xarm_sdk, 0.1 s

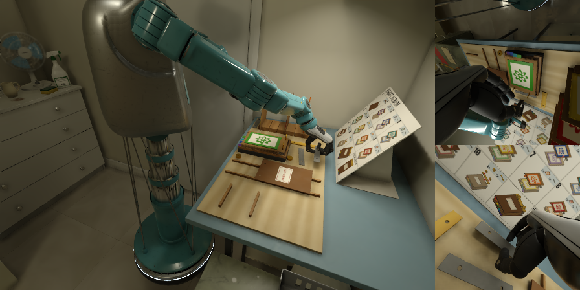R 610 -285 35, 0 0 -100, 73 -68 0, 9, tips 18 30 107, 18 63 108, 6 45 63. L 423 -17 223, 84 -35 -41, 54 56 63, 15, tips 15 -32 125, 21 -62 126, 4 -62 126. Base. Camera -18 -857 540, 27 81 -52, 95 -32 -1
right.set_servo_cartesian([609.8, -285.5, 35.2, -179.8, 0.1, 47.1])
right.set_gripper_position(77)
right.move_thumb(17.5, 30.1, 106.7)
right.move_index(17.7, 62.7, 108.0)
right.move_middle(6.5, 44.7, 63.1)
left.set_servo_cartesian([423.5, -16.7, 223.2, 123.0, 41.6, 90.8])
left.set_gripper_position(136)
left.move_thumb(15.2, -31.6, 124.6)
left.move_index(21.2, -62.3, 125.5)
left.move_middle(4.3, -61.7, 125.5)
base.move(0.0, 0.0, 0.0)

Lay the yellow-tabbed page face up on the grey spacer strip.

right.set_servo_cartesian([609.8, -285.5, 35.1, -179.8, 0.1, 47.1])
right.set_gripper_position(0)
right.move_thumb(17.7, 33.0, 104.9)
right.move_index(18.5, 58.9, 106.2)
right.move_middle(6.5, 44.8, 63.1)
left.set_servo_cartesian([439.0, -2.3, 239.3, 132.6, 47.8, 112.6])
left.set_gripper_position(138)
left.move_thumb(15.7, -31.4, 124.3)
left.move_index(21.2, -62.9, 125.6)
left.move_middle(5.0, -62.3, 125.3)
base.move(0.0, -0.2, 0.0)
